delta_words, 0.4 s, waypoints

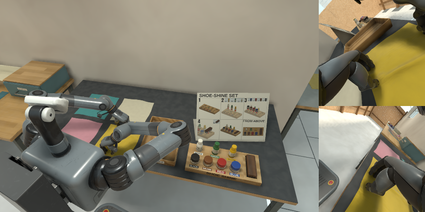R -332 977 713, -2 100 1, -96 -2 28, 27, tips 18 28 123, 26 71 125, 6 72 124, -13 40 65. L -271 977 906, 2 100 -2, -96 2 29, 38, tips 17 -21 123, 26 -76 125, 6 -75 125, -13 -41 66. Base. Camera 994, -2 66 75, 100 3 0

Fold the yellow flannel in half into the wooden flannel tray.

R right 1 down 3 tipaway 0 open 14t499487501i500504500m500501500r500500502 L left 2 down 3 away 1 tipaway 0 close 17t501487498i500508499m500507499r500500497 B500500500
